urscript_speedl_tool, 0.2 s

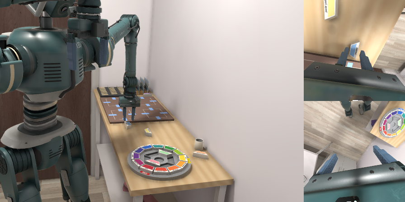R -167 180 847, 0 100 0, 55 0 84, 110. L -85 625 1549, 0 100 -1, -96 0 -27, 35. Base. Camera 683, 2 32 95, 100 -7 0

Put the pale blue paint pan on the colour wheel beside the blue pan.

speedl(in_tool([0.000, 0.000, 0.000, 0.00, 0.00, 0.00]), a=5) # right
rq_move(0) # right
speedl(in_tool([-0.035, 0.005, 0.025, 0.00, 0.00, -0.16]), a=5) # left
rq_move(175) # left
set_base([0.000, 0.000, 0.00])
